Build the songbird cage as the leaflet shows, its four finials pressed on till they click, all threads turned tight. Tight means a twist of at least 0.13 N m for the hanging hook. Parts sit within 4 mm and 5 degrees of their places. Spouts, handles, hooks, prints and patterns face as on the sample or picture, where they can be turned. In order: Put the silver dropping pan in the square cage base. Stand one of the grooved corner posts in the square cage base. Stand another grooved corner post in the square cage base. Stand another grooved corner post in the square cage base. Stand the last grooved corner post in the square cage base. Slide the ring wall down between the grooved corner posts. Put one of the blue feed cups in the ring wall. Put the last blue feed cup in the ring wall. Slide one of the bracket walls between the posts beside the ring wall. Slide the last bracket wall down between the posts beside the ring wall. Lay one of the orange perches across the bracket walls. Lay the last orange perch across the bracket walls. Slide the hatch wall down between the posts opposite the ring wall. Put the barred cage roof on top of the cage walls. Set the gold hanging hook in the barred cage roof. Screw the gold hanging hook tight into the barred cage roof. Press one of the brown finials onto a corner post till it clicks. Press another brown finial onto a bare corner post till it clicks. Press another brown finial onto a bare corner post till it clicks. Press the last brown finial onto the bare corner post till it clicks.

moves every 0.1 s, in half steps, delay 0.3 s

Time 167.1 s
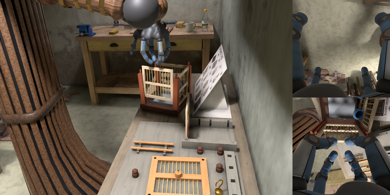C527 R506598546499600498532498405035t500472679i528500679m500527679r472500678e494527444 L482645767500600500562500421195t500610679i610500679m500390679r390500679e467557664

hold
R498498498t500496502i506500502m500504502r494500503
Rt500476507i533500508m500524506r477500507
Rt500447507i577500502m500553506r430500504
Rt500433500i596500485m500569499r407500488
Rt500448494i583500471m500558494r414500475
Rt500468492r454500480
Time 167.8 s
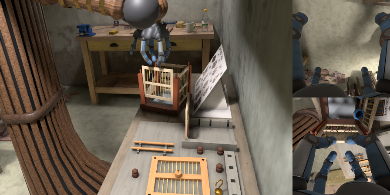C527 R506598546499600498532498405065t500456684i548500685m500541683r457500684e494527444 L482645767500600500562500421195t500610679i610500679m500390679r390500679e467557664

Ri519500486r483500489
Ri507500494r490500492
Rm500502499r490500492
R498500498500496500500t500512500m500497499
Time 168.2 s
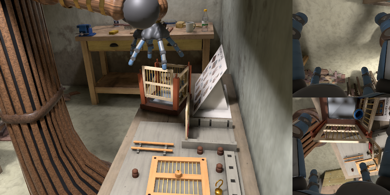C527 R506598546499600498532498405195t500392680i642500661m500607680r364500666e494527444 L482645767500600500562500421195t500610679i610500679m500390679r390500679e467557664

R501500496500490500500t500515500m500491499
R503498495500482502500t500512500m500489500
R505498495501476504500t500507500m500489500
R507500495503470504500t500505500m500488500
